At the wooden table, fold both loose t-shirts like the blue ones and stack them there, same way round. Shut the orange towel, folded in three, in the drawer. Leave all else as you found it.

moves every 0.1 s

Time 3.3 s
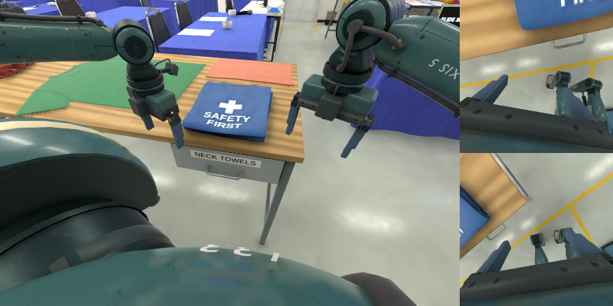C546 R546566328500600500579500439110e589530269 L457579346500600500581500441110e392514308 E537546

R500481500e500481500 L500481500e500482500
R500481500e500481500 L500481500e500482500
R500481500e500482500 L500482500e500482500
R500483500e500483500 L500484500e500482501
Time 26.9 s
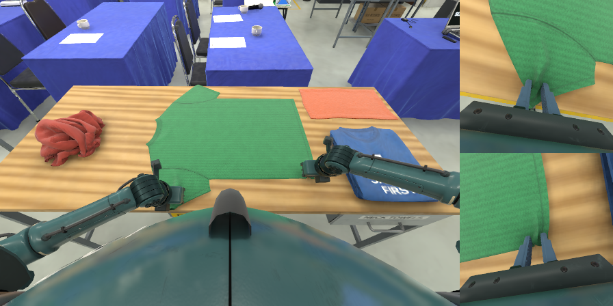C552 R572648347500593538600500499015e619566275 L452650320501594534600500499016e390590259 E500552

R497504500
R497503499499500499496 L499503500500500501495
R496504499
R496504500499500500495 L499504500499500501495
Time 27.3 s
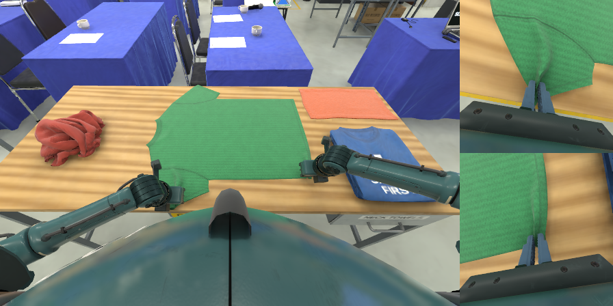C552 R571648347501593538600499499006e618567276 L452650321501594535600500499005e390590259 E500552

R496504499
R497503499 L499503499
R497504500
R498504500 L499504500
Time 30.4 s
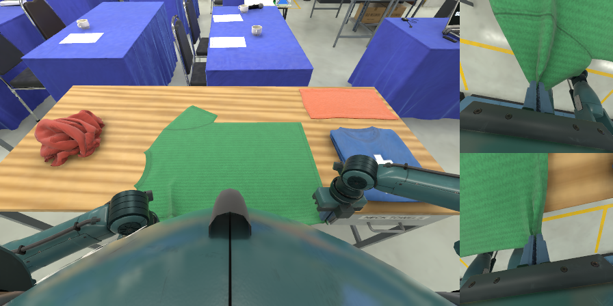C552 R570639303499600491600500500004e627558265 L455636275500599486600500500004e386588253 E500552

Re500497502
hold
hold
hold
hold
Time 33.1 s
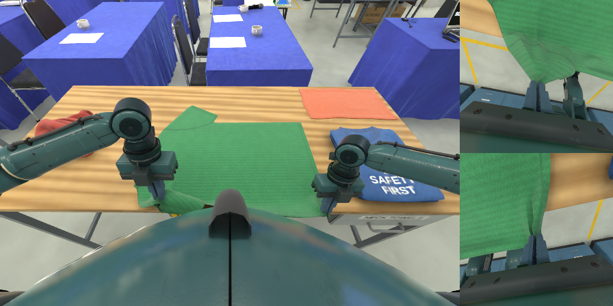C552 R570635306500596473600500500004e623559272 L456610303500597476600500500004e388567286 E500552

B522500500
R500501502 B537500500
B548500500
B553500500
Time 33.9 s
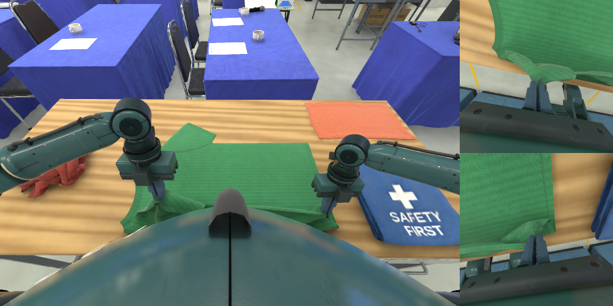C552 R570635306500596473600500500004e623559271 L456610303500597475600500500004e388567285 E500552

hold
hold
hold
hold
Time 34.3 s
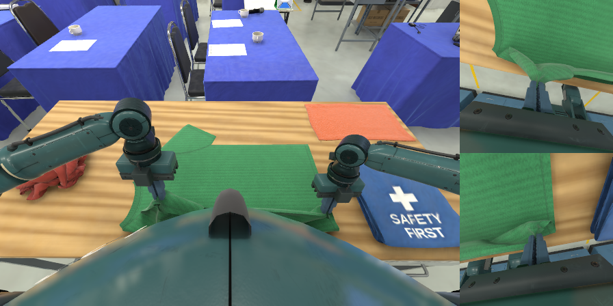C552 R570635306500596473600500500004e623559272 L456609303500597476600500500004e388567286 E500552

hold
hold
hold
hold
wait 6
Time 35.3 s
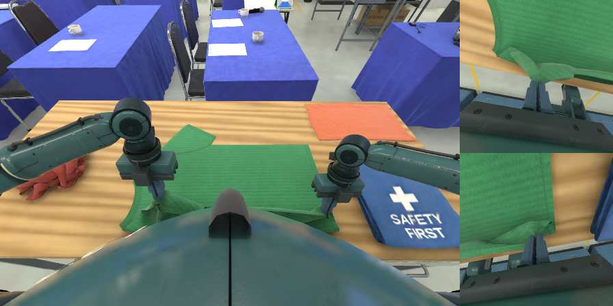C552 R570635306500596473600500500004e623559272 L456610303500597476600500500004e388567286 E500552

R500504499497500500500 L500510501497500500500e500498501
R500508499493500500500 L500520503495500500500e501498503
R500510499492500500500 L500523505494500500500e503502503
R500509499492500500500 L500522505494500499500
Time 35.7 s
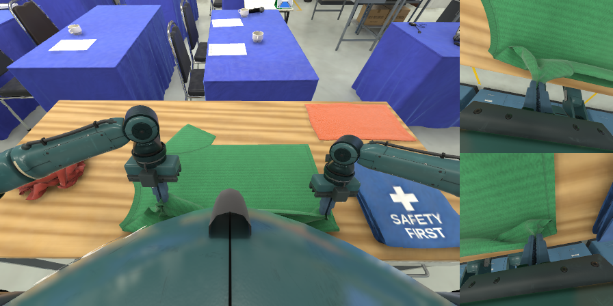C552 R570638306500593464600500500004e621561275 L456618305499595469600500500004e389567286 E500552

R501508499492501499500 L500522505494500499500
R500507499492501499500 L500521506494500500500
R500506500493500500500 L500520508494500500500
R500505500493500500500 L500519509494500500500
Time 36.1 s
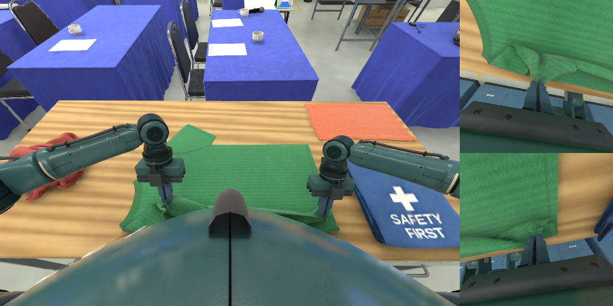C552 R570641306500589455600500500004e618564278 L456626307500592461600500500004e393571288 E500552

R500505500494500500500 L500518509494500500500
R500505500494500500500 L500517510494500500500
R500505500494500500500 L501517512495500500500
R500504501494500500500 L501517514495500500500
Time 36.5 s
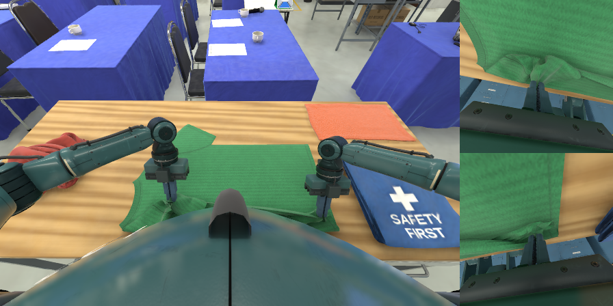C552 R570643306500584445600500500004e614567281 L456635312500587451600500499004e398574291 E500552

R500503502494500500500 L500516515495500499500
R500503502494500500500 L500515516494500499500
R500503501495500500500 L500515517494500500500
R500503502495500500500 L501515519495500500500
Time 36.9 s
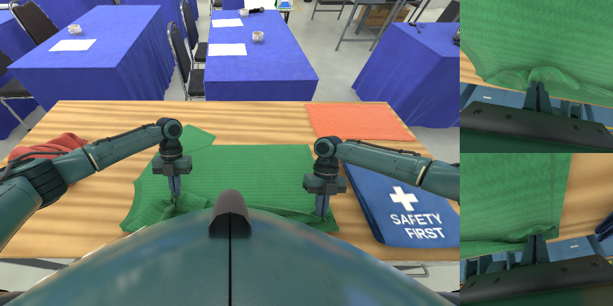C552 R570644306499579438600500500004e611569284 L456642319500582443600500500004e407577295 E500552

R500502502494500500500 L501514520495500500500
R500502502494500499500 L501512519495500500500
L500507512
L500503504
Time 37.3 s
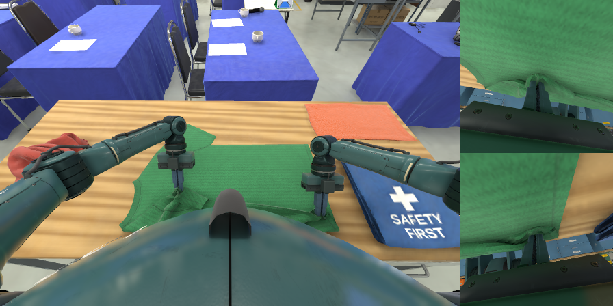C552 R570645307500574433600500500004e607571287 L456646325500579438600500500004e417577300 E500552

hold
hold
hold
hold
R501500500
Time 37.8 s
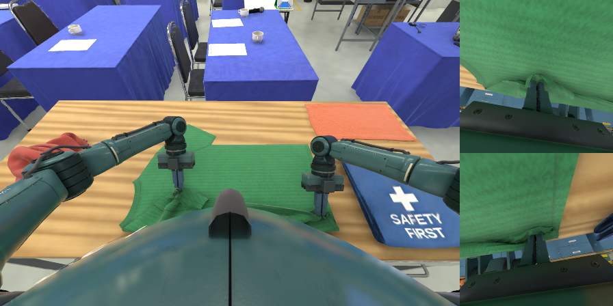C552 R570645307500575433600500500004e607571287 L456646326500579439600500500004e417577300 E500552

R501501500
hold
hold
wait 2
R500497499504500500500 L499491493501500500500
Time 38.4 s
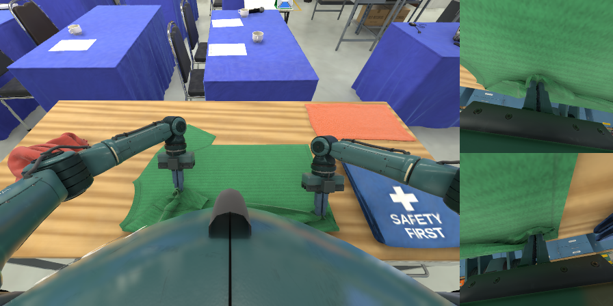C552 R570645307500575434600500500004e607571287 L456646325500579439600500500004e417577300 E500552

R500492497508500500500 L498481486502500500500
R500490496509500500500 L498477483503500500500e474492492
R500490495509500500500 L498478483503500501500e476487495
R500491495509500500500 L498479484503500501500e478485496
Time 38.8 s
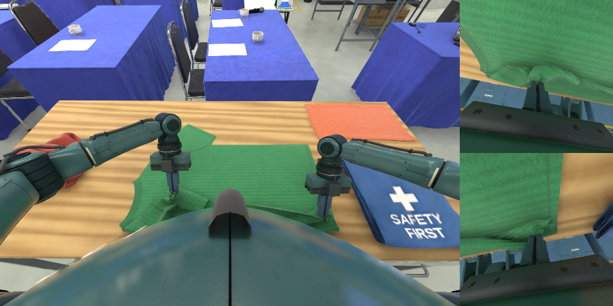C552 R570641305500584445600500500004e614567282 L455636318499582443600501500004e406574296 E500552

R500491495509501500500 L498479483502500500500e480488494
R500491494508501500500 L498479483502500500500
R500491493508500501500 L497479483502500500500
R500490493509500501500 L498478483502500500500
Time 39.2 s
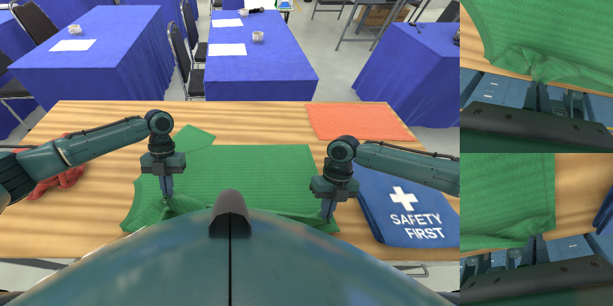C552 R570637303499589455600500499004e620563276 L454628312500584446600500500004e398569293 E500552

R499490493509500500500 L498477483502500500500
R500490492509500500500 L497476482502501500500e484482496
R500489491508500500500 L497475482502501500500e485480497
R500489490508500500500 L498475482502500500500e487485495
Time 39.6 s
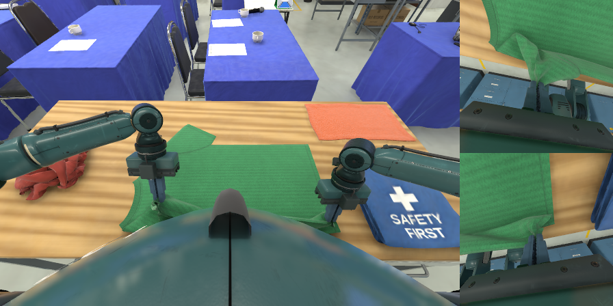C552 R570632299499595469600500499004e625558270 L453616303499587450600500499004e391563291 E500552

R500490489509500500500 L498476482
R501492488509500500500 L497480482501500500500
R501493488508500500500 L497485481502500500500
R501496488507500500500 L498490480
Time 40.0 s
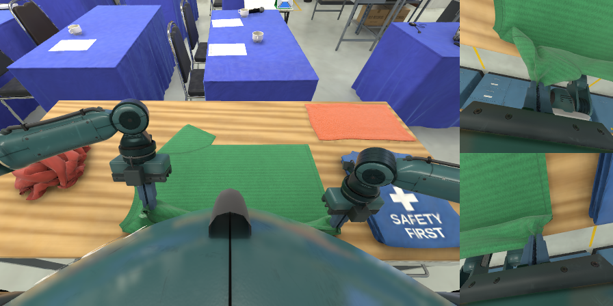C552 R570628294499598482600501499004e629553262 L452608295500588453600500500004e385559287 E500552

R500499487507500500500 L499496480501500500500
R500502486506500500500 L498501479
R501503486505500500500 L498504478
R501506485504500500500 L498507477
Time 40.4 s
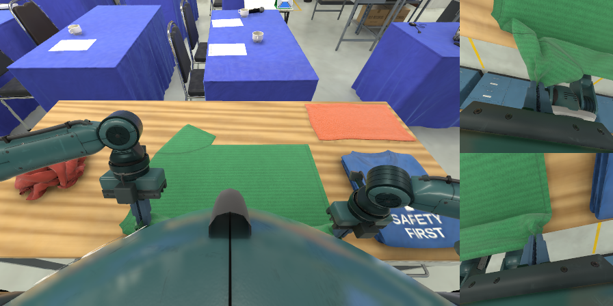C552 R570629288499599490600501500004e631550256 L451608287500588453600500500004e382559283 E500552

R500508484504500500500 L499510476
R500511483504501499500 L498514475
R500513482504500500500 L499517475
R501515482504500500500 L499521475
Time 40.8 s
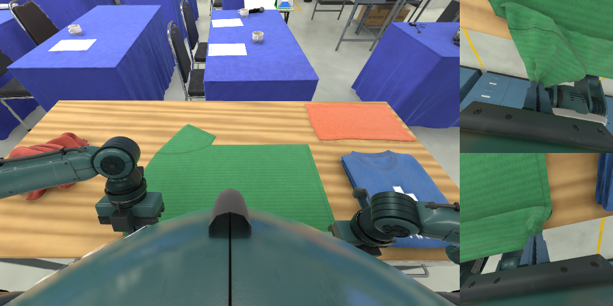C552 R571634281500600496600500499004e632549251 L451614276500588453600500500004e380561278 E500552

R501515483504500500500 L499522476
R500509489 L499514485
R500503496
hold
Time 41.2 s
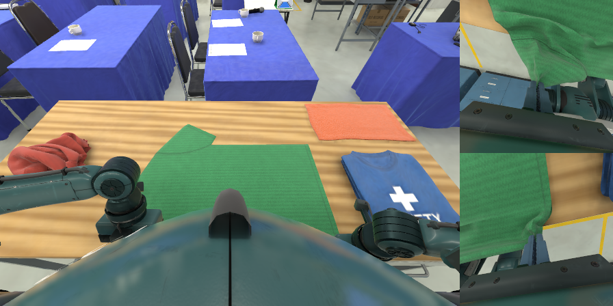C552 R571638276500600500600500499004e633549249 L451620269500588453600500500004e378563274 E500552

hold
L500500500
hold
R500499500
R499499500
hold
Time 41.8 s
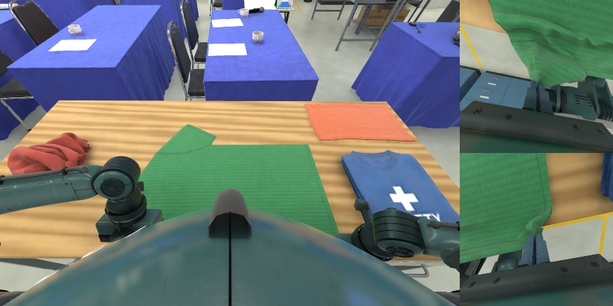C552 R571638276500600499600500499004e633549249 L451620269500588453600500500004e378563274 E500552

hold
hold
L500500500500500501500
R500501503498500500500 L500503506499500501500
R500503509493500500500 L500508516
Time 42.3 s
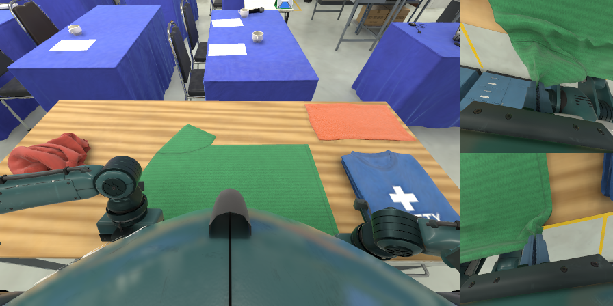C552 R570638277500600498600500499004e633549250 L451620270499588453600501500004e379564275 E500552

R500504513490500500500 L500510523498500500500
R500504514489500499500 L500511526
R500504513489500499500 L500511526499500500500
R500504513489500500500e493509520 L500511525498500500500
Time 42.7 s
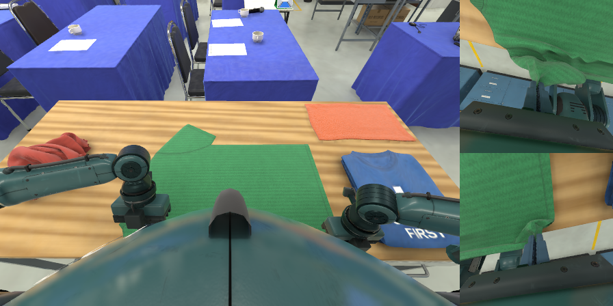C552 R570640282500598483600500499004e630555257 L451625281499587450600501500004e382566279 E500552

R500503513489500500500 L500510525497500500500e510503512
R500502513489500500500 L501510525497500500500e511502513
R500502513489500500500 L501510525497500500500
R500502512489500500500 L501510525497500500500
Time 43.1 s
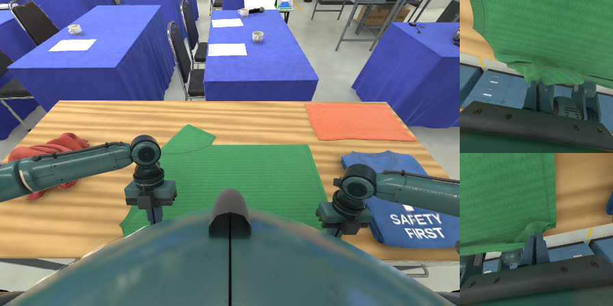C552 R570641288500594466600500500004e626559266 L451630291499584446600501500004e387567284 E500552

R500502512489500499500 L502510525497500500500
R500502512489500499500 L502510525497500500500
R500502513489500500500 L501510525496500499500
R500502513489500500500 L501511525496500500500
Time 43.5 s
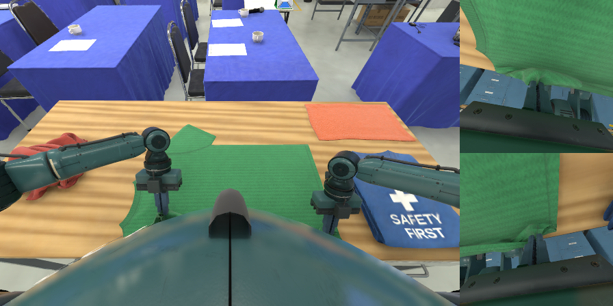C552 R570642293500588452600500500004e621563274 L451634301499581442600501500004e394570290 E500552

R500503512488500500500 L501511525496500500500
R500503512488500500500 L501511524496500500500
R500503512489500500500 L501512524496500500500
R500503512489500499500 L501513524496500500500
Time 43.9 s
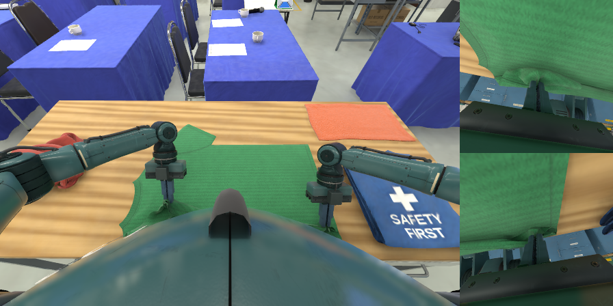C552 R570643299499577436600500500004e614568281 L452640313499576435600501500004e404573296 E500552

R500502509491500499500 L501510518497500500500
R500501505 L500504508
R500500501499500500500 L500501502
L500500500
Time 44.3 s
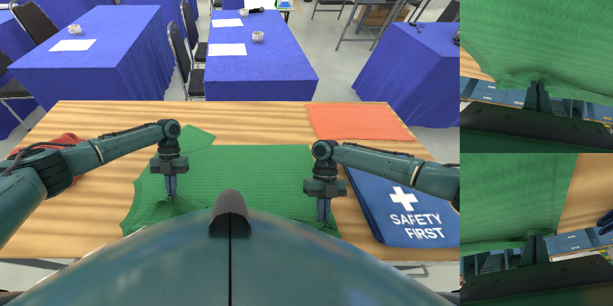C552 R570644301500571430600500500004e609570285 L452642318499574433600501500004e410574299 E500552

hold
hold
hold
hold
hold
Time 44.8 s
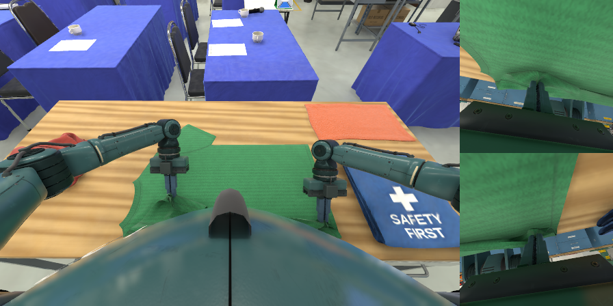C552 R570644301500571430600500500004e609570285 L452642318499574433600501500004e410574299 E500552

R501501502498500500500 L500503504499500500500
R501502505496500500500 L501506507498500500500
R501502507496500500500 L501507509497500500500
R501502507496500500500 L501507509
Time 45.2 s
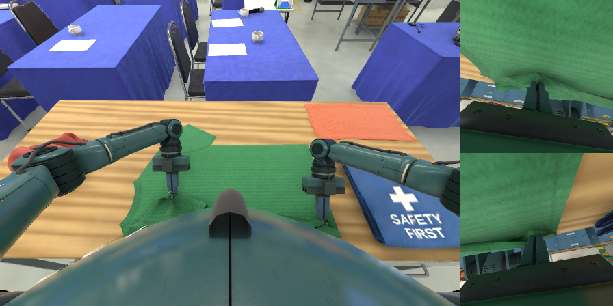C552 R570644303500567426600500500004e606571287 L452645321500572431600501500004e414575300 E500552

R501502506496500500500 L500507509498500499500
R500502506497500500500 L500507508498500499500
R500502504 L500504505
hold
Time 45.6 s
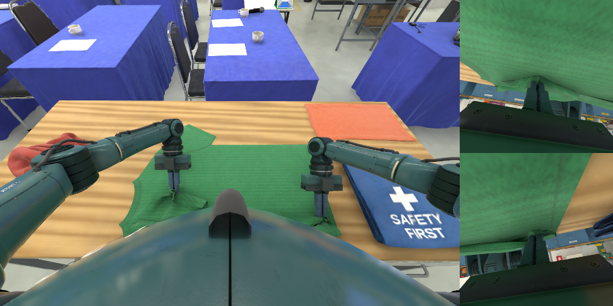C552 R570645305500564424600500500004e603573290 L452647323500570429600500500004e420575302 E500552

hold
hold
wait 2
R501500500
hold
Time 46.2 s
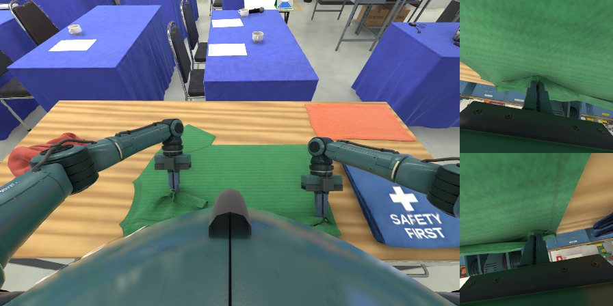C552 R570645305500565424600500500004e603573290 L452647324500571429600500500004e420575302 E500552

hold
R500501500
hold
R500500500499500500500
hold
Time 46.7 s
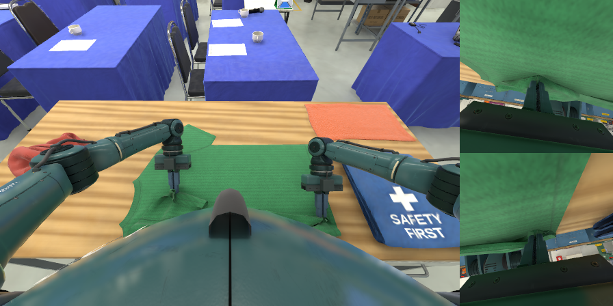C552 R571645305500564423600500500004e603573290 L452647323500571429600500500004e420575302 E500552

R501500501500500500510 L500501500500500500510
R502500501500500500506 L500501501500500500506
R503500501500500500509 L500500501500500500511
R503500501
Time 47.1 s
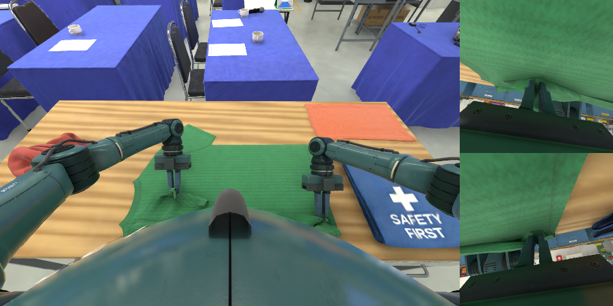C552 R571645306500564423600500500013e603573290 L452647324500571429600500500014e420575302 E500552

R503500501500500500514 L500500501500500500513
R503500502
R503500502500500500509 L501500501500500500509
R503500501
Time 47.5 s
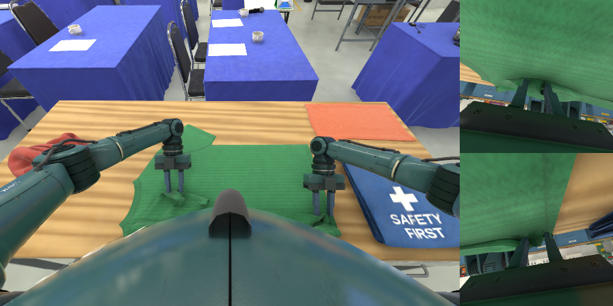C552 R573645306499564423600500500036e603573290 L452647324500571429600500500036e421575303 E500552

L500500501
R501500501
hold
R500500500
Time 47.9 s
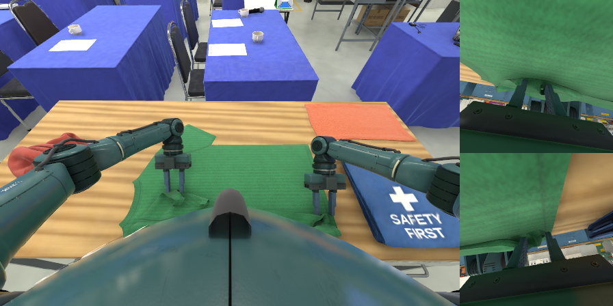C552 R573645306500564423600500500036e603573290 L452647324500571429600500500036e421575303 E500552

hold
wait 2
R502496512507500500505 L499495512504500500505
R504492524513500499508 L499490524509500500508
R503490528514500499500 L499488529512500500500
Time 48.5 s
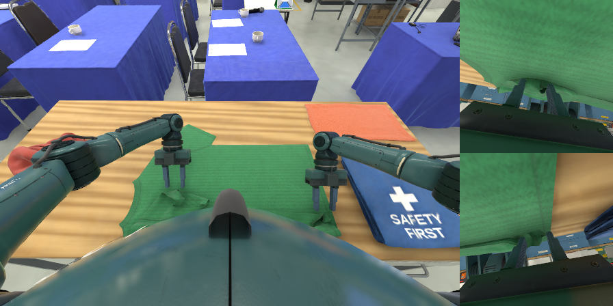C552 R574643312500571430600500500044e605570290 L452645330500575434600500500044e421573304 E500552

R501491528513500500500 L499489529512500500500e496485507
R501491528512500500500e503488505 L498489529513500500500
R501491529511500500500 L498489529515500500500
R500491529510500500500 L498489529516500500500
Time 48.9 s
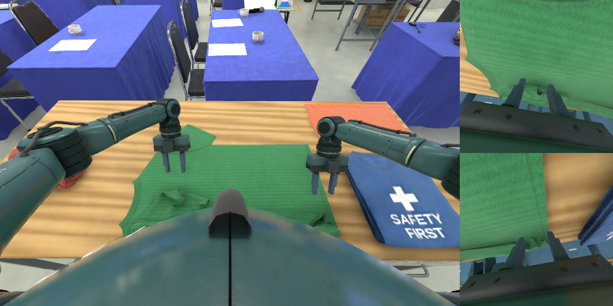C552 R575640322500582442600500500044e606565292 L451640341500585448600500499044e418567306 E500552

R500491528510500500500 L497489529515500500500
R500490529510500500500 L497489528515500500500
R500490529510500500500 L497489528516500500500
R500490529510500500500 L498489529516500500500
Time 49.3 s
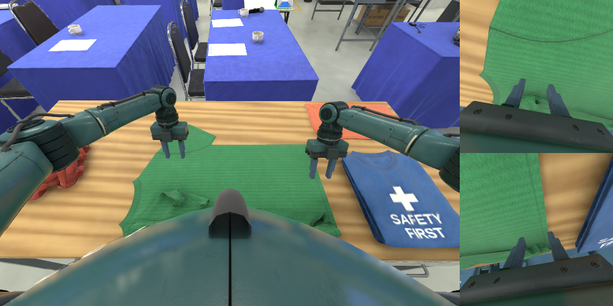C552 R575635337500590457600500499044e604563295 L450635355500596472600500499044e414563307 E500552

R500491529510500500500 L497490529515500500500
R500491529510500500500 L497490529515500500500
R500490529510500500500 L496489529515499500503
R500489529510500500500e496491507 L495490529515499500500
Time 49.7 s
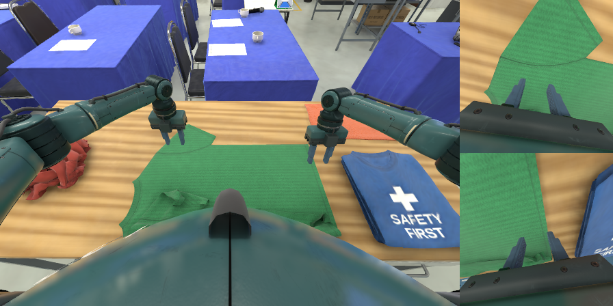C552 R575631348500595469600500499044e602560297 L449631366500600492600500499044e412560307 E500552

R500490528509500500500e495491507 L496491527514500500500e494492500
R500494517506500500500 L498494516509500500500
hold
L500500500501500500500
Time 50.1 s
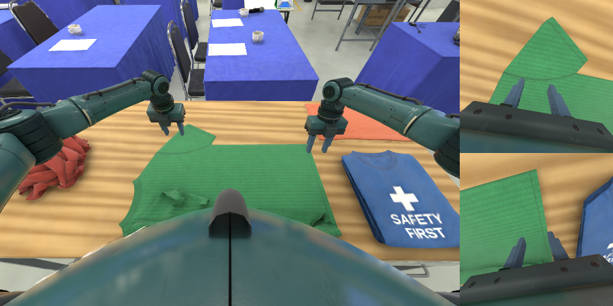C552 R575627357500598480600500499044e601558299 L447627375500600508600500500047e410558307 E500552

hold
hold
hold
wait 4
R500498502501492501500 L500499503501500500500
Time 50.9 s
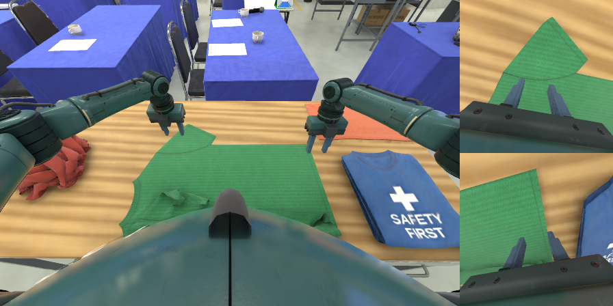C552 R575627357500598480600500499044e601558299 L447627375500600509600500499047e410558307 E500552

R500497505501484502500 L501497506503500500497
R501496506501481502500 L501496507504500500500
R501496506502481502497 L501496507504500500500
R500496506502482502500 L501496507504500500500
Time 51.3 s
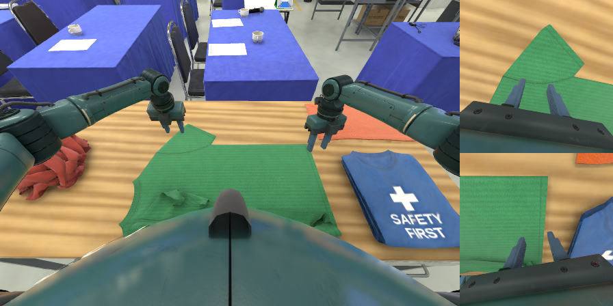C552 R575625359502598482597502526041e601557300 L448626378500599514600500499044e410557307 E500552

R501496506502482502500 L501496507504500500500
R501496506502482502500 L501497508504500500500
R501496505502481502500 L501497508504500500500
R501496505501481502500 L501496507504500500497
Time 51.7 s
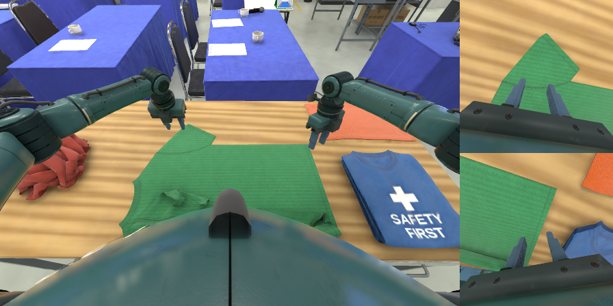C552 R575624362504599487586503552041e601556300 L448625381500598519600500499044e410557307 E500552

R501496506501482503500 L501496507504500500500
R500496506502482503500 L500496507504500500500
R501496506502482502497e501494501 L501496507504500500500
R501496506502482502500 L501496507504500500500
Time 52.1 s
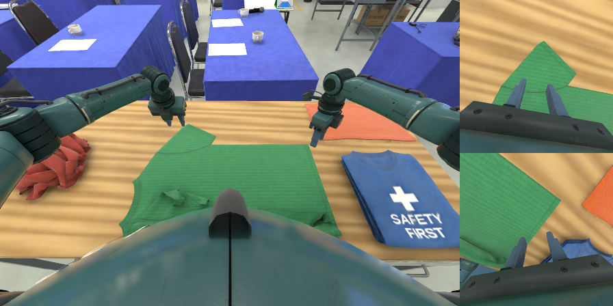C552 R576622364504599490568504574041e601555300 L448623384500597525600500499041e410557307 E500552

R501496506502482502500 L501497507504500500500
R501497505501481502500 L501497507504500500500
R501496506501481502500 L501496507504500500497
R500496506502482503500 L501496508504500500500
